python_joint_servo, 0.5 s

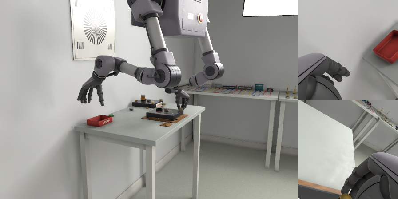R joints -27 0 101 -36 -82 108, 203 -378 58, 1 1 -100, -18 -98 -1, 16, tips 14 30 124, 22 62 125, 5 61 125, -12 43 55, -28 40 51. L joints -30 3 133 1 -66 3, 310 281 191, 0 0 -100, -100 0 0, 96, tips 15 12 123, 26 -105 124, 5 -107 125, -16 -106 122, -40 -102 103. Torso joints 653. Base. Camera -664 1054 434, 61 -77 -19, -78 -63 0
right.servo_j([-0.479, 0.002, 1.760, -0.632, -1.438, 1.893])
right.gripper.move(0.016)
right.move_thumb(0.014, 0.030, 0.124)
right.move_index(0.022, 0.062, 0.125)
right.move_middle(0.005, 0.061, 0.125)
right.move_ring(-0.012, 0.043, 0.055)
right.move_little(-0.028, 0.040, 0.051)
left.servo_j([-0.520, 0.060, 2.322, 0.025, -1.155, 0.045])
left.gripper.move(0.096)
left.move_thumb(0.015, 0.012, 0.123)
left.move_index(0.026, -0.105, 0.124)
left.move_middle(0.005, -0.107, 0.125)
left.move_ring(-0.016, -0.106, 0.122)
left.move_little(-0.040, -0.102, 0.103)
torso.move(0.653)
base.move(0.000, 0.000, 0.000)

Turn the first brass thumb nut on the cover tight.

right.servo_j([-0.357, 0.017, 1.696, -0.521, -1.716, 2.182])
right.gripper.move(0.002)
right.move_thumb(0.016, 0.041, 0.121)
right.move_index(0.022, 0.058, 0.123)
right.move_middle(0.005, 0.057, 0.123)
right.move_ring(-0.012, 0.042, 0.056)
right.move_little(-0.027, 0.040, 0.051)
left.servo_j([-0.520, 0.059, 2.322, 0.026, -1.156, 0.044])
